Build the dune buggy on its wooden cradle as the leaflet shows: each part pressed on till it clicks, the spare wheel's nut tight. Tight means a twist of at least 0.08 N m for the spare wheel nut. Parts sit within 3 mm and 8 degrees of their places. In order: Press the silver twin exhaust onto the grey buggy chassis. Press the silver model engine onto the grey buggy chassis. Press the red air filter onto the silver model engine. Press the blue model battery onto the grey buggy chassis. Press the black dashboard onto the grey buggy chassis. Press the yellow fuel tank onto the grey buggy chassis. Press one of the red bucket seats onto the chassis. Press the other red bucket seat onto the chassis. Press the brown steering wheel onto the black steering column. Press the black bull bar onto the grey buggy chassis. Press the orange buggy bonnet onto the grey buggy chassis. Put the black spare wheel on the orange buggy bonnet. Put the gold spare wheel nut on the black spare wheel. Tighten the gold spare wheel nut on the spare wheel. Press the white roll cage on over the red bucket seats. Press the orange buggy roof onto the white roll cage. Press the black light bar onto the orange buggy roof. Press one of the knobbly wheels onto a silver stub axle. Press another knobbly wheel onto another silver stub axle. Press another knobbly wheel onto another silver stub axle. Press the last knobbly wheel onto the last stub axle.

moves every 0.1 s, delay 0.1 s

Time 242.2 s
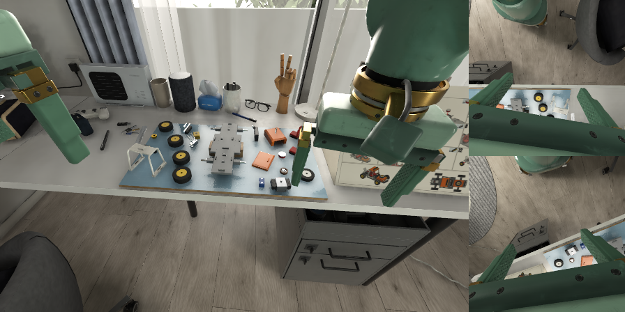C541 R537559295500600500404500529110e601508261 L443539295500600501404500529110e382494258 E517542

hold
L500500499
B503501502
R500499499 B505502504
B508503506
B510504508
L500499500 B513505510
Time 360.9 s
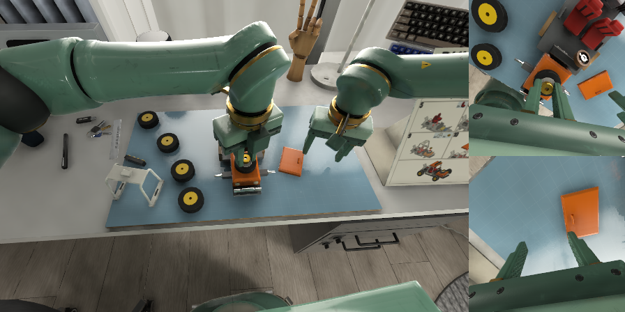C555 R554607322500600500404500529069e617532291 L506592309500600501593500537019e435538294 E491556

L500499499500561500500
L500499500500560500500
L500499500501560500500
L500499500501560500500
L500499500500560500500
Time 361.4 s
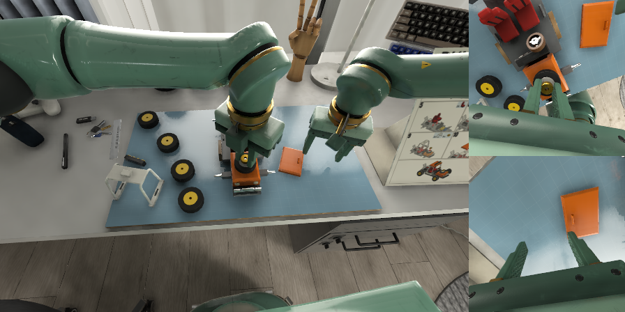C555 R554607322500600500404500529069e617532291 L506592309500600501568501426019e435530294 E491556

L500499500500561500500
L500499500500560500500
L500499500501560500500e501493499
L500499500501560500500
L500499500500560500500
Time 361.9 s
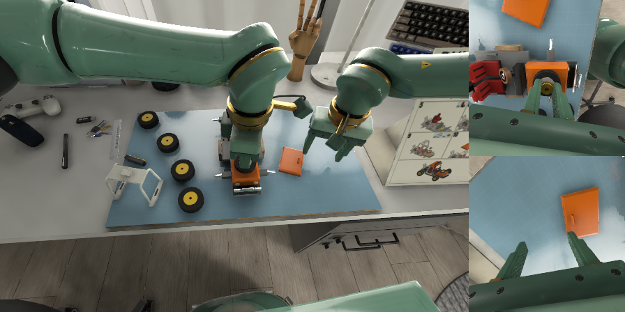C555 R554607322500600500404500529069e617532291 L506592309500600501475501403019e436526294 E491556

L500499500500560500500
L500499500500560500500
L500499500500560500500
L500499500500560500500
L500499500500556500500
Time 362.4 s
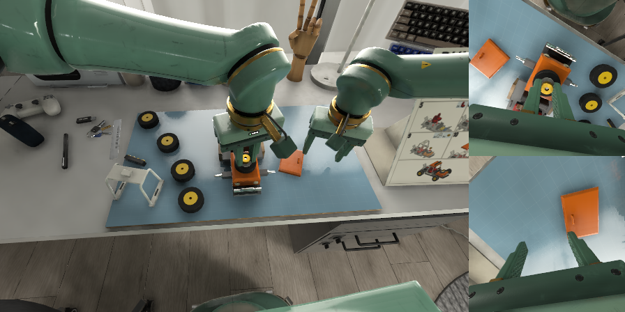C555 R554607322500600500404500529069e617532291 L506592309500600500401500489019e437521293 E491556

L500499500501536500500
L500499500501514500509
hold
L500500499500496500500
L500500499500475500500
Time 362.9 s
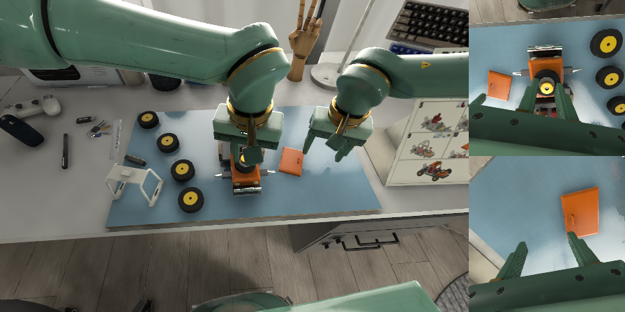C555 R554607322500600500404500529069e617532291 L506592309500600501402500521028e437519293 E491556

L500500499500453500500
L500499499500442500500e497509502
L499499499500440500500
L499500500500440500500
L500500500500440500500
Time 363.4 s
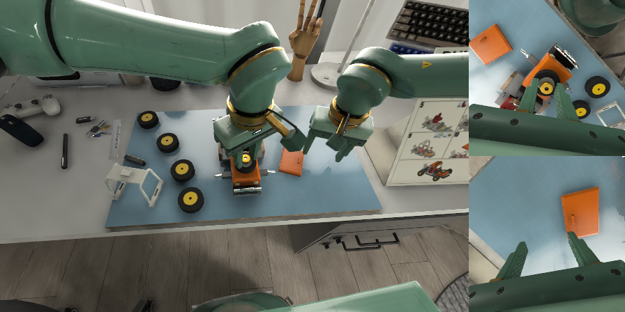C556 R554607321500600500404500529069e617532291 L506592309500600501422500437028e437522293 E491556

L500499499500440500500
L500499500500440499500
L500500499500440500500
L500500499500440500500
L500499499500440500500e498513501
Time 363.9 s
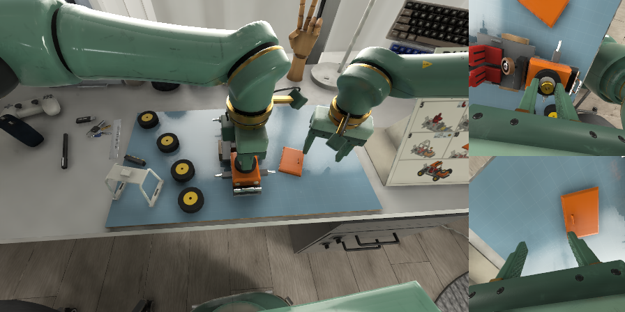C555 R554607321500600500404500529069e617532291 L506592309500600500531501405028e436527294 E491556

L500500499500440500500
L500500500501440500500
L500500500501440500500
L500499499500440500500
L500499499500440500500
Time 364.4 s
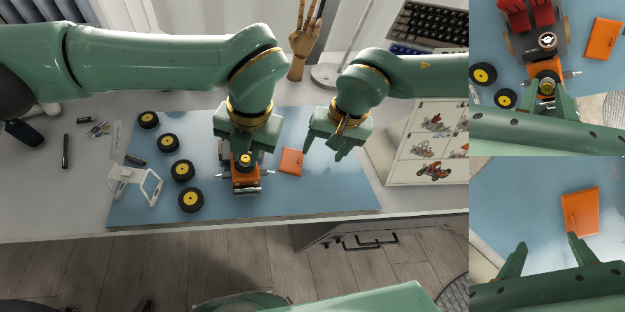C555 R554607322500600500404500529069e617532291 L505592309500600501596500474028e435533294 E491556

L500500499500440500500
L500500500500440500500e500518500
L500500500500440500500
L500500499500440500500
L500499499500440500500
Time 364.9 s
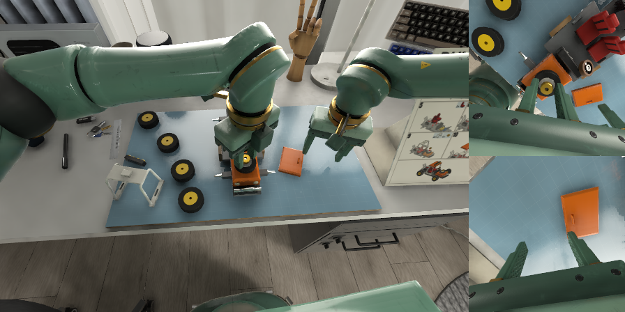C555 R554607322500600500404500529069e617532291 L505593309500600501559499581028e435542294 E491556

L500499499500440500500
L500500500500440500500
L500500500500444500500
L500500499500464500500
hold
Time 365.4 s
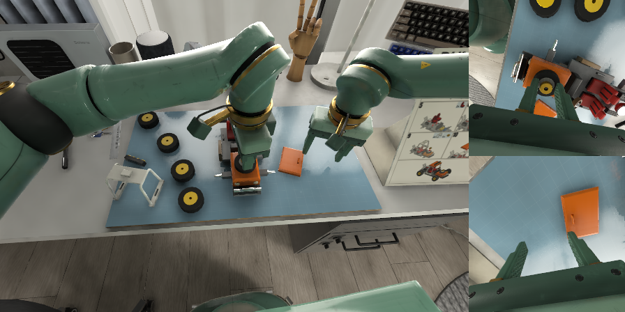C555 R554607322500600500404500529069e617532291 L505592309500600501470499595028e435549294 E491556

L500500499500498500500
hold
hold
L500499499500501500489
hold
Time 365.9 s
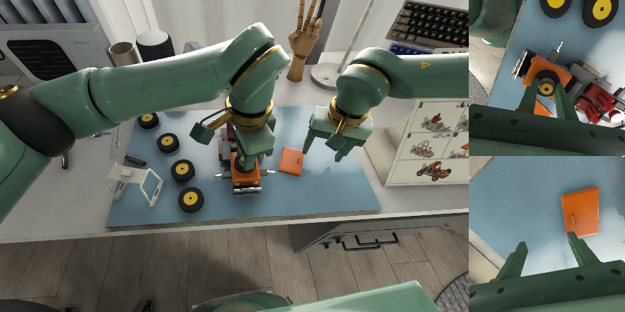C555 R554607322500600500404500529069e617532291 L505593309500600501465499594028e436550294 E491556

hold
hold
L500499500500504500500
L500499500500524500497
L500499500500546500500
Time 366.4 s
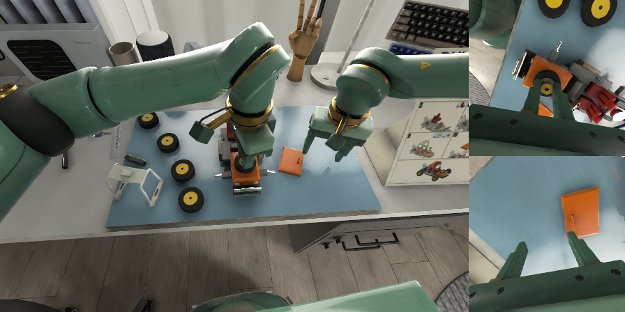C555 R554607322500600500404500529069e617532291 L505593309500600500479500598019e435548294 E491556

L500499500500557500500
L500499500501560500500e499486502
L500499500501560500500
L500499500500560500500
L500499500500561500500
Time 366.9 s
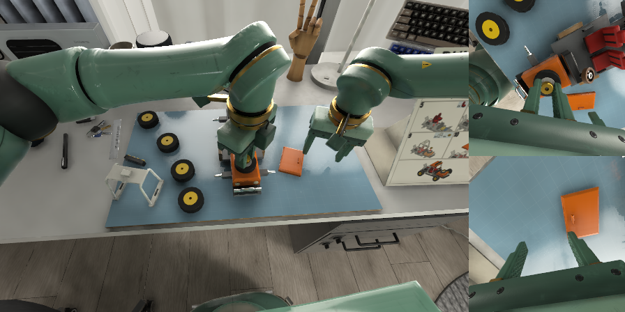C555 R554607321500600500404500529069e617532291 L506592309500600500576500565019e435540294 E491556

L500499500501560500500
L500499500501560500500
L500499500500560500500
L500499500500560500500
L500499500501560500500
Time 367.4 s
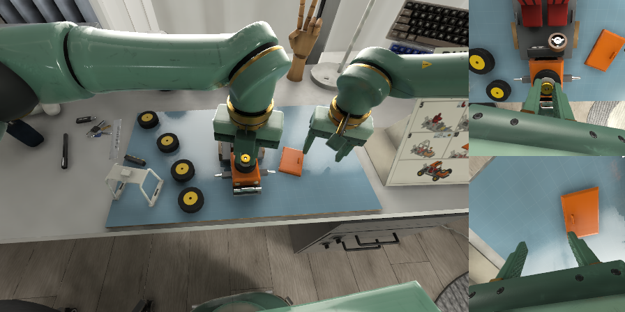C555 R554607321500600500404500529069e617532291 L506592309500600500592500462019e435532294 E491556

L500499500501560500500e501491499
L500499499500560500500
L500499499500560500500
L500499499500560500500
L500499499500560500500
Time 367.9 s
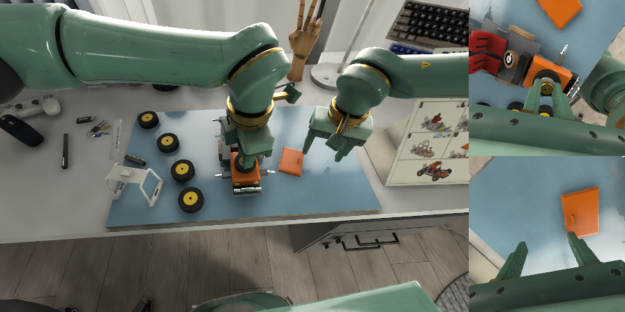C555 R554607322500600500404500529069e617532291 L506592309500600501518501402019e436528294 E491556

L500499500500560500500
L500499500500560500500
L500499500500560500500
L500500500500560500500
L500500500500560500500
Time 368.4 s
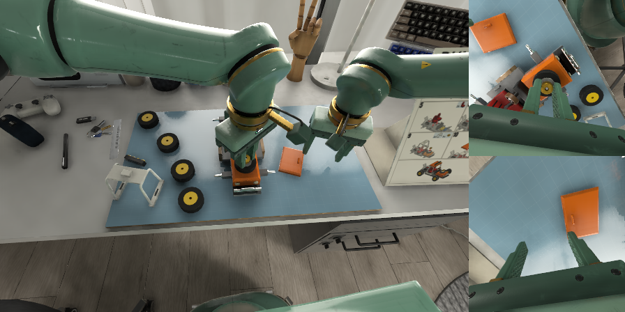C555 R554607322500600500404500529069e617532291 L506593309500600501415500448019e437522293 E491556

L500500500500560500500
L500500500501556500500
L500500500501536500500
L500499500500514500509
hold
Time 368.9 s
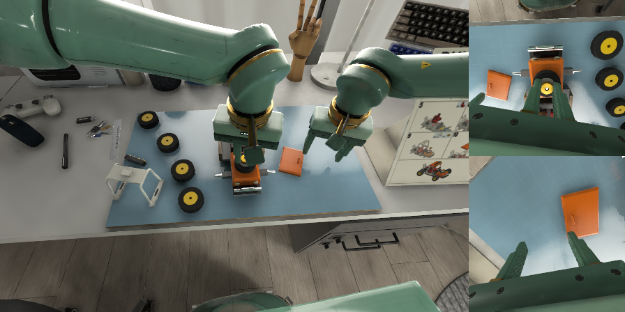C555 R554607322500600500404500529069e617532291 L506593309500600501402500521021e438519293 E491556

hold
L500500499
L500500499500496500500
L500500499500475500500e497505501
L500499499500453500500
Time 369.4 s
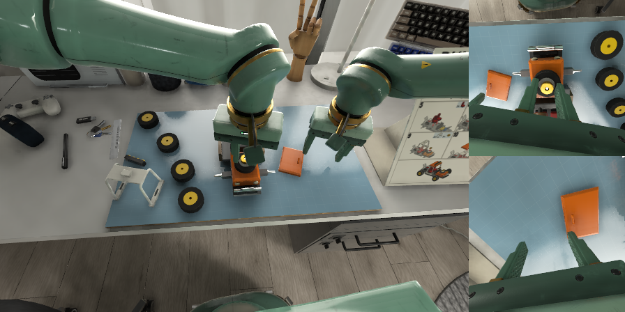C555 R554607322500600500404500529069e617532291 L506593309500600501400500507028e438520293 E491556

L500499500500442500500
L500499500500440500500
L500500500500439500500
L500500499500439500500
L500500499500440500500e497511502
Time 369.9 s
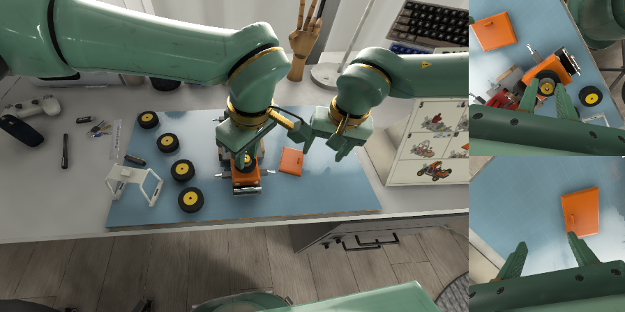C555 R554607322500600500404500529069e617532291 L506592309500600500447500415028e437523293 E491556

L500499499500441500500
L500499500500440500500
L500499500501440500500
L500500499500440500500
L500500499500440500500
